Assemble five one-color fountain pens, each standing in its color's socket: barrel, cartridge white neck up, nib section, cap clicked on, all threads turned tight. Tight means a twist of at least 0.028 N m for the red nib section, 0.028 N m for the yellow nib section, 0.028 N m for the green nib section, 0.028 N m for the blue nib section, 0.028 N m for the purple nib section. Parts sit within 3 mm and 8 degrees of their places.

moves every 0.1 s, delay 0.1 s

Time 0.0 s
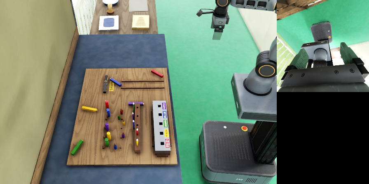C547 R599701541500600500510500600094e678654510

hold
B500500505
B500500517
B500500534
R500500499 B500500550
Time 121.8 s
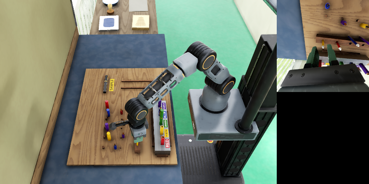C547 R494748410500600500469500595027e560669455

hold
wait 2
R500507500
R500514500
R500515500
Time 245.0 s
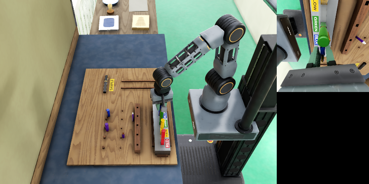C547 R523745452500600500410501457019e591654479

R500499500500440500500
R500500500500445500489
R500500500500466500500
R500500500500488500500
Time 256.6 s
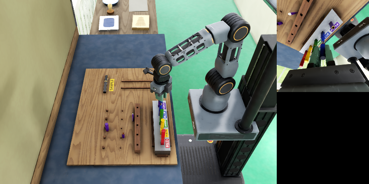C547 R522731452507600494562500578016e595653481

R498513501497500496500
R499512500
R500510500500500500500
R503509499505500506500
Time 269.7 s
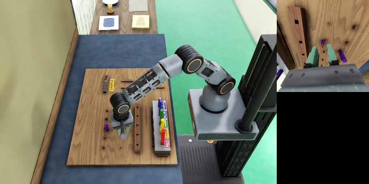C547 R477757425500600500405500470027e549676459

R501515499501500500500
R501519499
R500519500
R500516501
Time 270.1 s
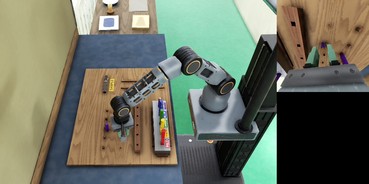C547 R477763425500600501405500470027e547678458

R500511500
R500505500
hold
hold
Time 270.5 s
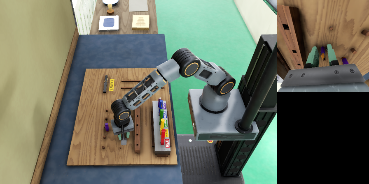C547 R477767425500600501405500470027e546679457

R500500500500500500481
hold
hold
hold
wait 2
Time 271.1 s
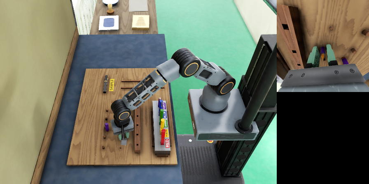C547 R477767425500600501405500470015e546679457

hold
hold
R500500500500500500496
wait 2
R502489502500499500500
R506477506500497500500
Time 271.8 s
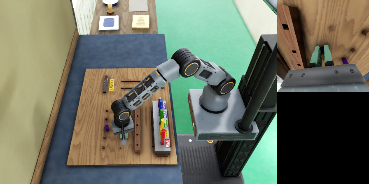C547 R477767425500600501405500470012e547678458

R515468514500491500500
R524465521500485500500
R529466526500482500500
R532469529500480500500
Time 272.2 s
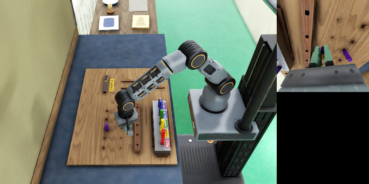C547 R485753432499600500411499455012e559667464

R533472530500479499500
R534475531501480499500
R535477532501480500500
R536479532500479500500
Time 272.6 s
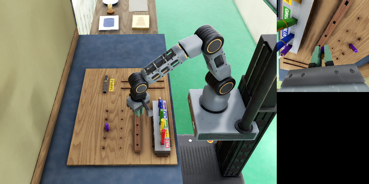C547 R499741445499600500428500430012e576657474

R537482533500480499500
R537485533501481499500
R535491532501484500500
R531499528501488500500
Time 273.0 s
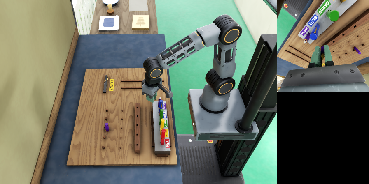C547 R515734459499600500452500412012e595653481

R520507518500493499500
R509512509500497499500
R502509503
hold
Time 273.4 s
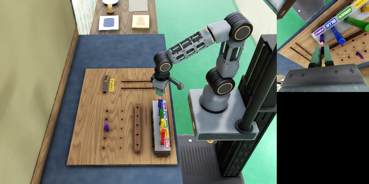C547 R523737466500600500460500408012e600653483

hold
R500500500
hold
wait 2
R500506500
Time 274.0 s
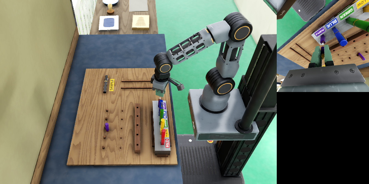C547 R523737466500600500460500408012e600653483

R500511500
R500512500
R500511500
R500510500
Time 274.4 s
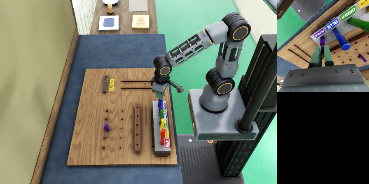C547 R523742466500600500460500408012e597653482

R500509500
hold
hold
hold
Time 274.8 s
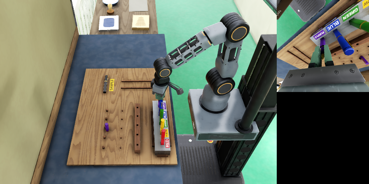C547 R523744466500600500460500408012e596653482

hold
R500502500500504500500
R500502500500525500500
R500502500500547500500
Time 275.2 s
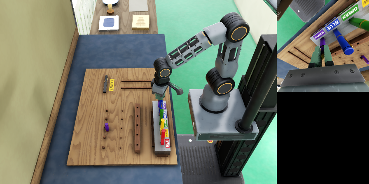C547 R523744466499600500446500416012e596653482

R500502500500557500500
R500502500500559500500
R500502500500560499500
R500502500500560499500
